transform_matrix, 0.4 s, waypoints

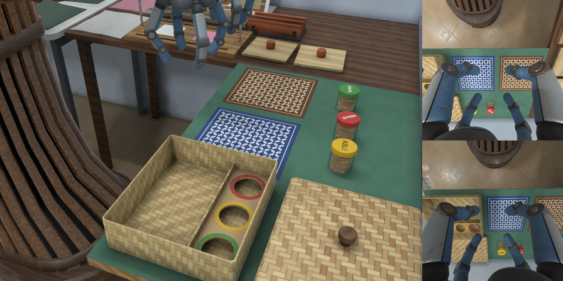R 540 -49 269, 1 0 -100, 75 67 0, 85, tips 0 -52 179, 52 0 179, 0 52 179, -52 0 179. L 550 153 270, 1 0 -100, -67 74 -1, 85, tips 0 52 179, 52 0 179, 0 -52 179, -52 0 179. Base. Camera 861 -822 648, -26 76 -60, 94 33 0
right matrix: -0.666 0.746 0.007 0.540 0.746 0.666 -0.004 -0.049 -0.008 0.002 -1.000 0.269; gripper: 0.085; thumb: 0.000 -0.052 0.179; index: 0.052 0.000 0.179; middle: 0.000 0.052 0.179; ring: -0.052 0.000 0.179
left matrix: -0.742 -0.670 0.007 0.550 -0.670 0.742 -0.004 0.153 -0.003 -0.008 -1.000 0.270; gripper: 0.085; thumb: 0.000 0.052 0.179; index: 0.052 0.000 0.179; middle: 0.000 -0.052 0.179; ring: -0.052 0.000 0.179
base: 0.000 0.000 0.000

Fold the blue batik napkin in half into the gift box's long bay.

right matrix: -0.666 0.746 0.000 0.548 0.746 0.666 -0.003 -0.048 -0.002 -0.002 -1.000 0.266
left matrix: -0.742 -0.670 -0.001 0.558 -0.670 0.742 -0.003 0.155 0.002 -0.001 -1.000 0.266; thumb: 0.000 0.052 0.178
base: -0.003 -0.002 0.010
